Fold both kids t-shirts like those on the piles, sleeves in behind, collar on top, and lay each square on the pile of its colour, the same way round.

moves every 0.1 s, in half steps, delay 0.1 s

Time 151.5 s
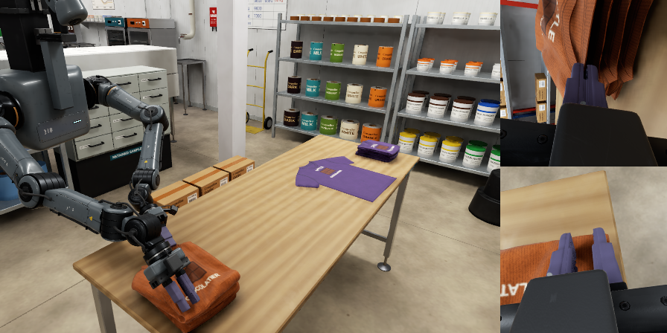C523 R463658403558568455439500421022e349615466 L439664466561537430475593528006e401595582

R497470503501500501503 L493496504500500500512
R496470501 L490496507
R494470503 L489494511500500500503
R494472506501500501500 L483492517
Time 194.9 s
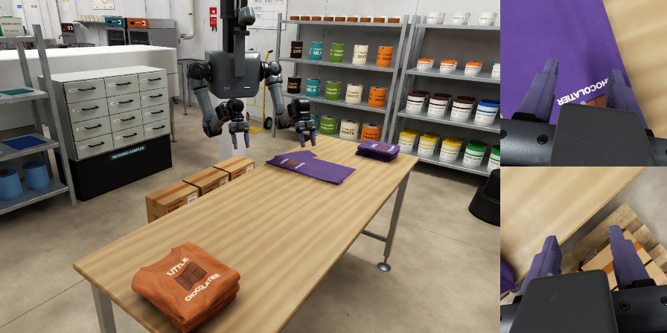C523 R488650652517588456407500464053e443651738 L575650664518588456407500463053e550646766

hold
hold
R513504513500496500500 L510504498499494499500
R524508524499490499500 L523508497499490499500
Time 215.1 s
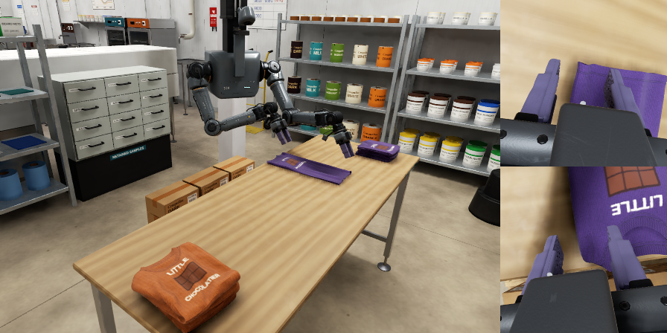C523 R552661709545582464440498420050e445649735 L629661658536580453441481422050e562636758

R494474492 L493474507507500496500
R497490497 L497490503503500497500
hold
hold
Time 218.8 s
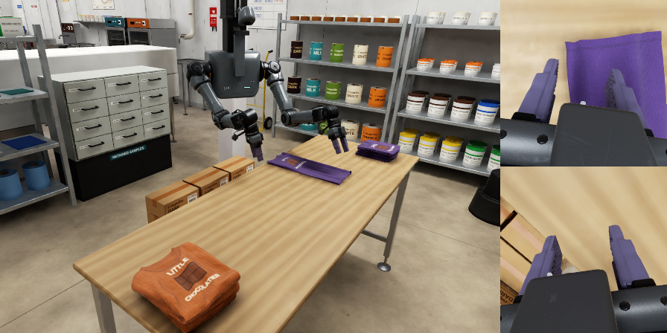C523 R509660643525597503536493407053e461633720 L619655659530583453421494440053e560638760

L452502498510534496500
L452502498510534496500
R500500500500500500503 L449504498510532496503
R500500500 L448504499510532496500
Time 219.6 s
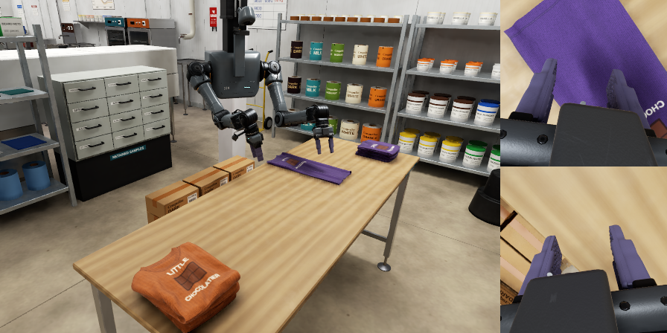C523 R509660643525597503536493407056e461632720 L595657658511588454401508491056e550640758

L445502497510534496500
L443502498510534496500
L443504498508534494500
R500500500500500500503 L443506498508532494500
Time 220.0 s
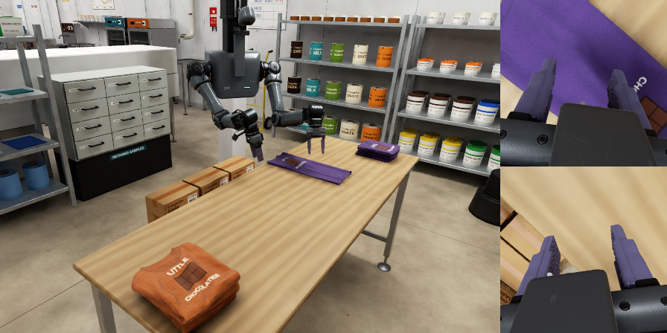C523 R509660643525597503536493407057e461632720 L583657658503591459402511517057e544640756

L446506498510532496503
L446504498510534496500
L448502497510534496500
L449502498510532496500
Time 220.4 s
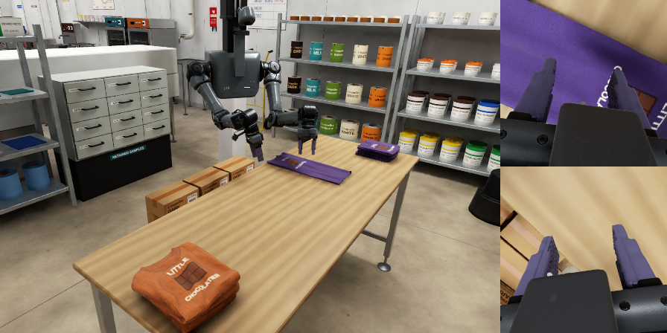C523 R509660643525597503536493407060e461632720 L570659658497594465410513542057e539639754

L450502499508532494504
L452502498508534494500
R500500500500500500503 L455504498510534496500
L458504498510532496500
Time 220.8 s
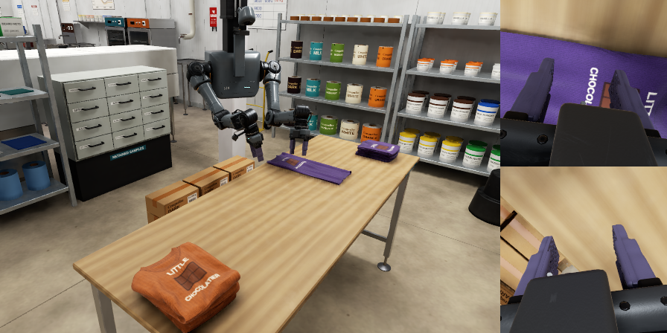C523 R509660643525597503536493407060e461632720 L559659657494596473425513565061e535636751

L460502498508532494500
L462502499510534496500
L465502499510532496503
L469502498507532496500
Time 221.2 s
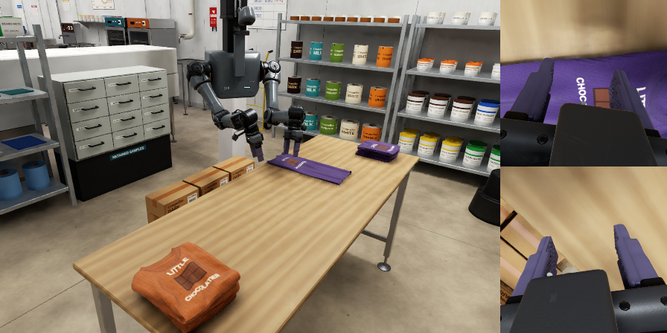C523 R509660643525597503536493407063e461632720 L550660657491598482445510583061e533633747

L475502498507530496500
L486500500506518497500
L497498500503506500500
hold
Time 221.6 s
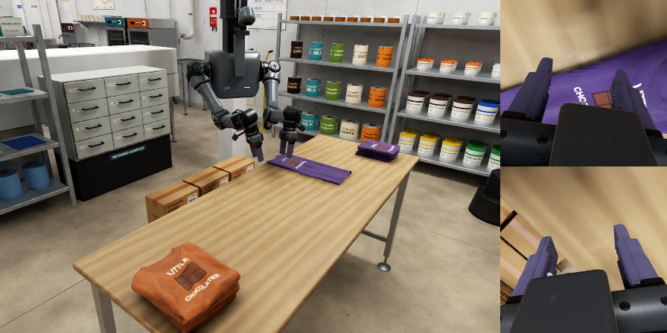C523 R509660643525597503536493407063e461632720 L544660657492599489463507593064e531630745

L500502500
hold
hold
hold
Re493508502
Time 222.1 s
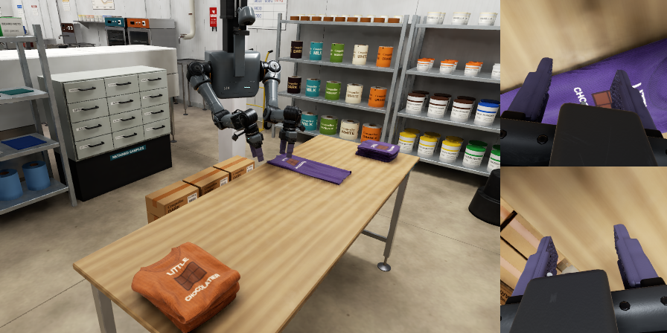C523 R509660643525597503536493407063e461632720 L544660657491599489464507593064e531630744

hold
hold
Re489504497
hold
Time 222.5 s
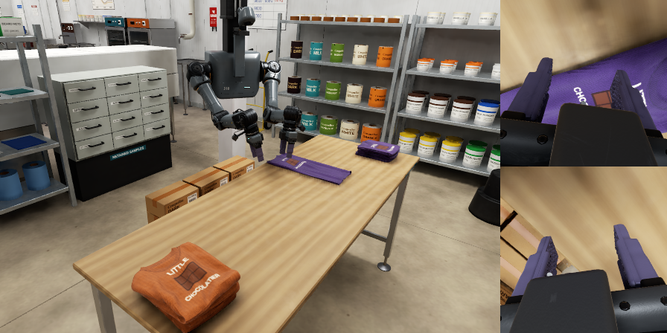C523 R509660643525597503536493407063e460633720 L544660657491599489464507593064e531630744

Re490502496
hold
hold
hold
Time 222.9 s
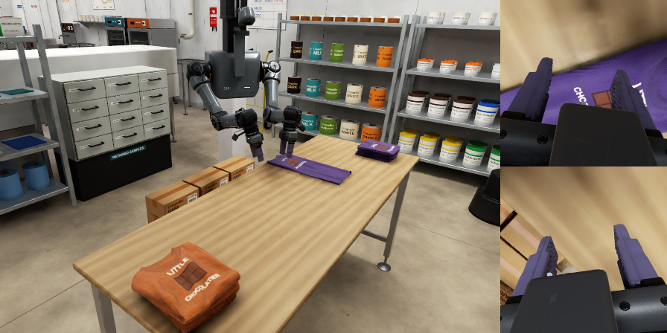C523 R509660643525597503536493407063e458634719 L544660657491599489464507593064e531630744

B500499502
B502495510
B504489523
B506483536
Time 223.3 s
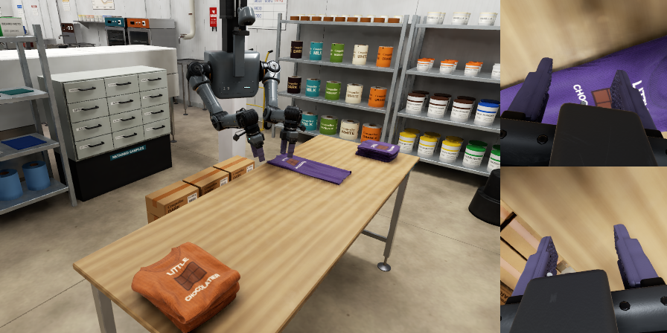C523 R512660643525597503538493408063e458634718 L546660658492599489462507592064e531630745

B508477549
B510472559
B512469566
B513467570
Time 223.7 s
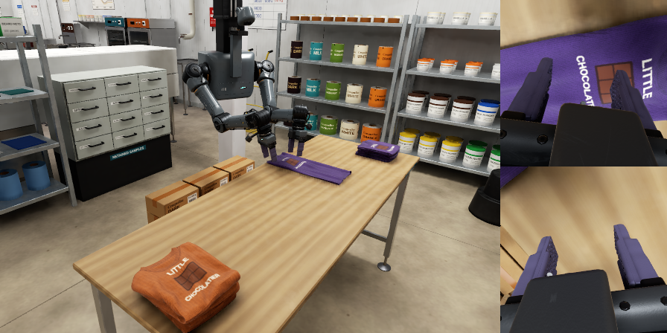C523 R527660644524597507552494415063e462634710 L559660664493599488447507585064e530630747

B513466571
B513467570
B512470565
B510473558
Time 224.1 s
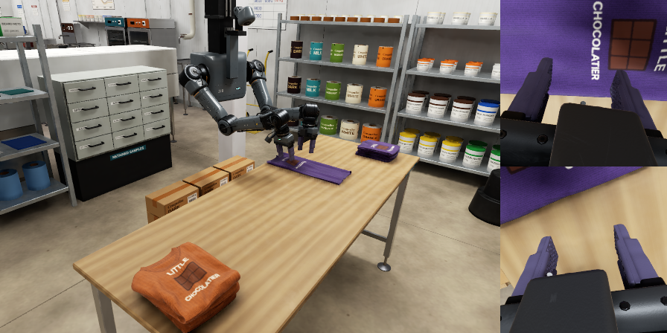C523 R545660647522597512568494427063e470634699 L573660673496599487432507573064e528630750

B509477548
B506483536
B504490522
L500500503 B501496509
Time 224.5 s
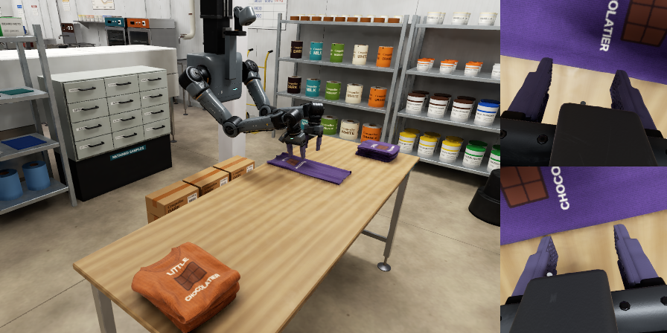C523 R560660653520597515579493439063e476634692 L583660683498599486421507561064e527630751

hold
hold
hold
hold
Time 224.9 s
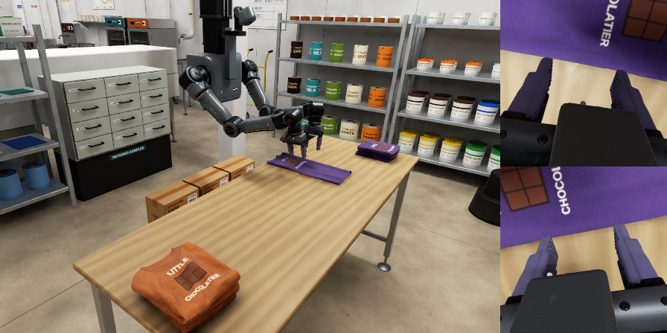C523 R560660654520597515579494439063e477634692 L583660684498599486421507560064e527630752

R504512501501500501500 L501512499501500501500
R506526503 L501526496
R509532503501500501500 L501532496501500501500
R510536504503500503500 L500536494501500504500
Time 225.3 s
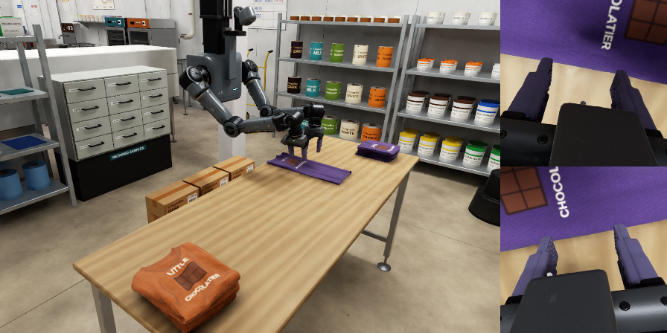C523 R562664654519597516579495439063e477634692 L584664683497599487421506560064e528630752

R510538504 L501538493501500504500
R510538504500500503500 L503540491
R510538504501500504500 L501538493501500501500
R509536503 L501536493503500503500
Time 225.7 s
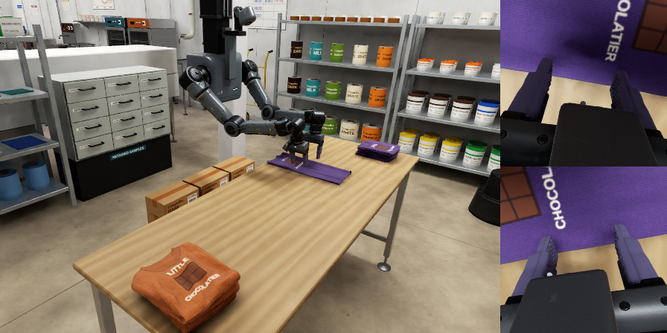C523 R564672655516597517579498439063e478633692 L584673682495599489420503561064e530630754

R507532501501500501500 L503530494
R507526501501500501500 L501526496500500503500
R503514503501498501500
L501502499
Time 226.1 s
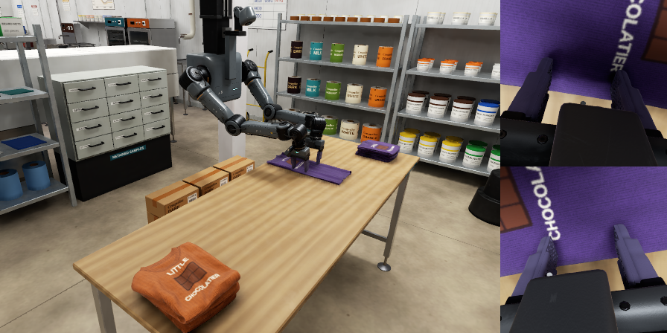C523 R565679656515597519579500439063e479631691 L584679680493599490420500561064e533628754

hold
hold
R500506500 L500506500
R501510499 L500510500
R501510499 L499510501
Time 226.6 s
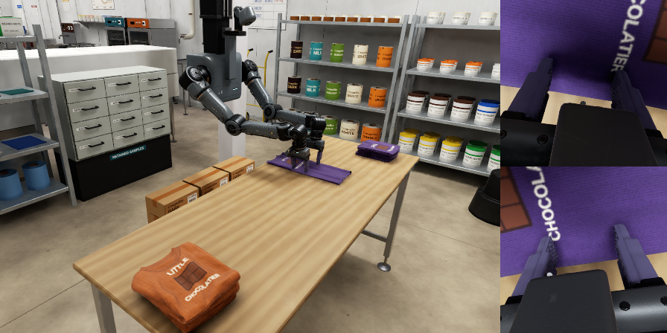C523 R565679656515597519580500440063e480631691 L584680680493599490420500561064e534628754

R500508500500502500494 L500508500500500500494
R499506501 L499506501
R497504503500500500490 L497506503500500500490
R494506503 L494506503
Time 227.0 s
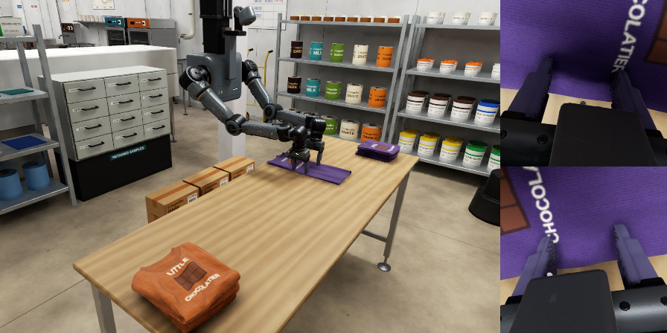C523 R566680656515597519579500439062e480631691 L584681680493599490420500561064e534628755

R493506504500500500493 L493504504501500501490
L493504504501500501493
R496504504500500500495 L493506504500500500490
R494504506
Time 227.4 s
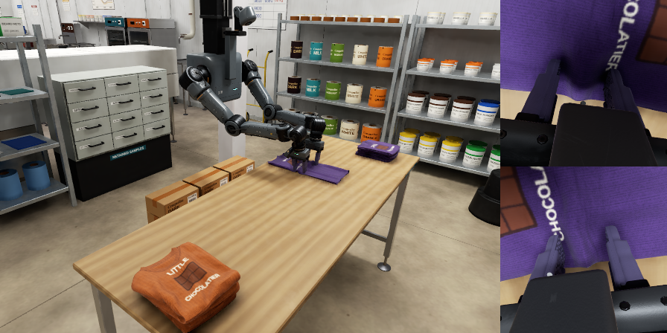C523 R565680656515597519579500439046e479632692 L584681681492599490420500561048e533629755

R493506504500500500495 L493504504500500500492
R493506504
R493506504501500501494 L493506504500500500495
R494506506
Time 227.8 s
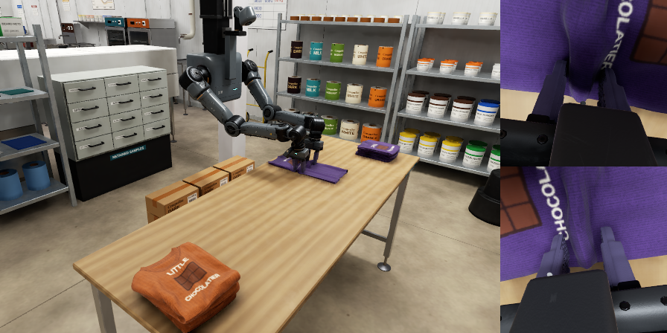C523 R564680656515597519579499439037e478633692 L583681681493599490420500560037e532630755

R494504506500500500495 L493504504501500501494
R493506507 L492506506
R493506504500500500494 L493506504500500500495
R493504504 L493504504
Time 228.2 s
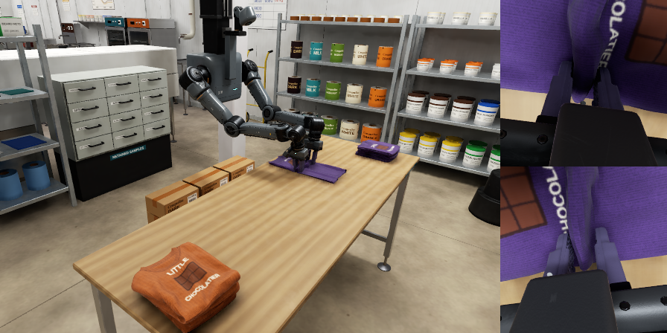C523 R564680657515597519579499439026e478634693 L582681682493599490420500560026e531631755

R493506504501500501495 L493506504500500500494
R493506504 L493506504
R494504506500500500494 L494504506500500503494
R494506506 L493506504
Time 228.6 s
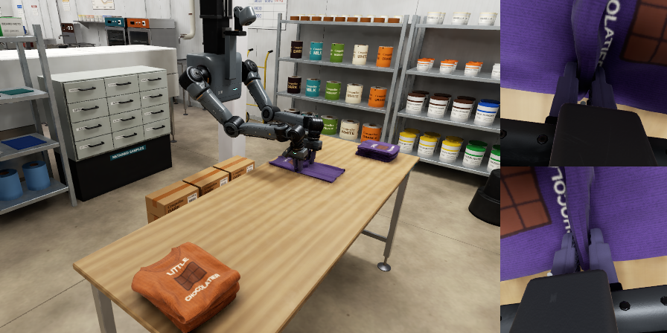C523 R563680657515597519579500439016e477634693 L582681682494599490420501560016e530632756

R494506506501500501496 L493506504500500500496
R493506504 L494506506
R492506506 L494506506
L493506507
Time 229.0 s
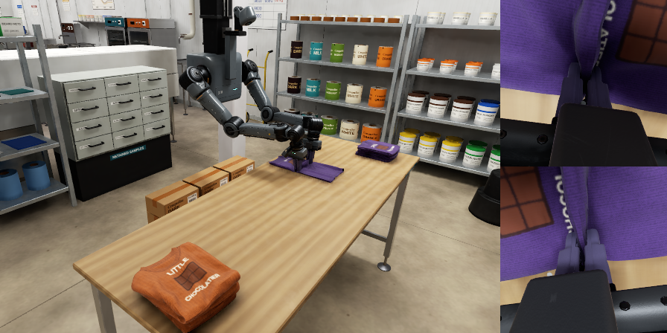C523 R562680658515597519579500439009e477635694 L581681682493599490420501560008e529632756

R494506506
R494506506
hold
hold
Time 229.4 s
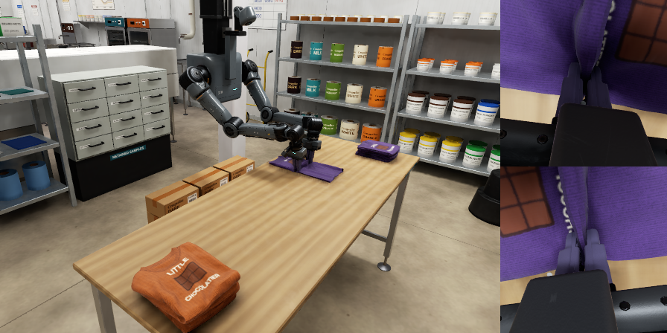C523 R562680658515597519579500439009e476635694 L581681683493599489420501560008e529633756

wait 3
Le489510503
hold
Le487510504
hold
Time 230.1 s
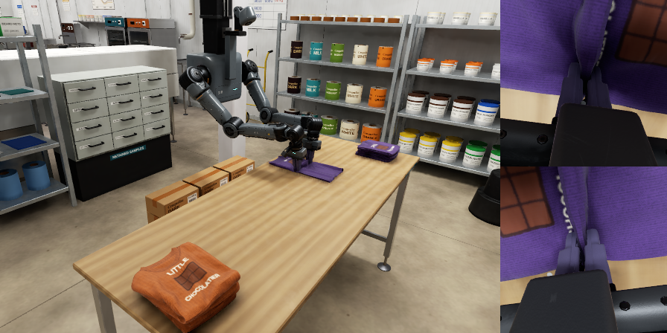C523 R562680658515597519579500439009e476635694 L581681683493599490420501560008e528634757

hold
Le494506503
L496504504
R494500503500500500500 L496500504
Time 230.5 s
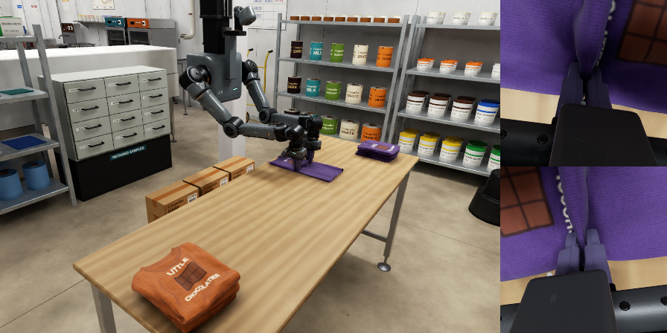C523 R562680658515597519579500439009e476635694 L581681683493599490420501560008e526635757

R497494503 L499494504
R496488501 L499488501
R499482499499500499500 L500482500499500499500
R500480497 L501478501
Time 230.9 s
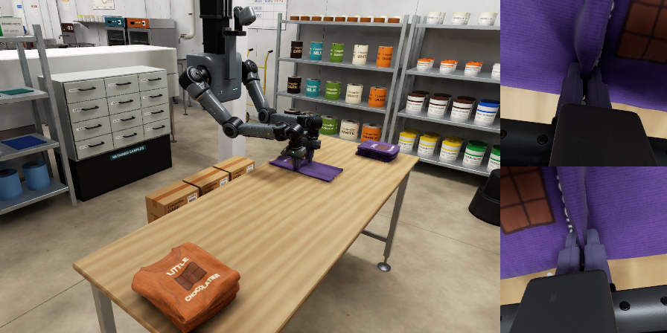C523 R561679659515597519579500439009e476636695 L580679684493599490420500560008e526636757

R500478500499500499500 L500478503500500497500
R500476500499500496500 L500476500497500494500
R500474500496500493500 L500476500496500493500
R497472503493500490500 L499472501494500492500
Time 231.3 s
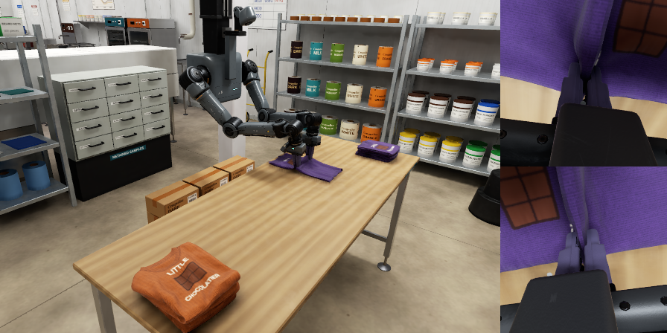C523 R561674658517597517579497439009e476636695 L580674684496599488420504560008e525636758

R497470503493500490500 L499468501493500490500
R499468501493498490500 L499466501493500490500e497512514
R500462500493498490500 L499464501494500492500
R497462500494500492500 L497462500491500492500
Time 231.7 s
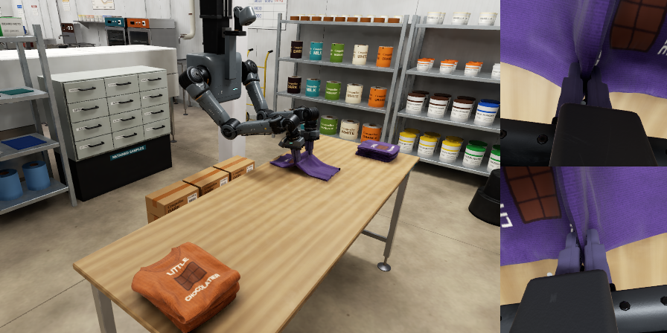C523 R561667659524596512579488440009e473639697 L580667684503599483421512560008e523639760

R496462501494500492500 L499462501491500492500
R497460503493500490500 L497460503494500492500
R499458501493500490500 L497458503496500490500
R499458501493500490500 L499458501493500490500
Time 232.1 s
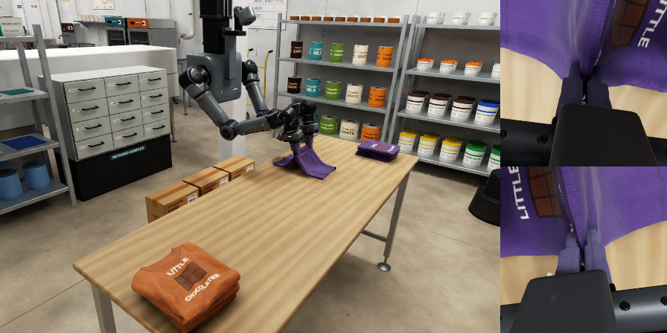C523 R560658659531595507578479441009e471640698 L579658684509597478422521559008e523640762

R499460501493500490500 L499460501493500490500
R499460501494500492500 L497460500493500490500
R499460501494500492500 L499460501493500490500
R500460500493500490500 L500460500493500490500
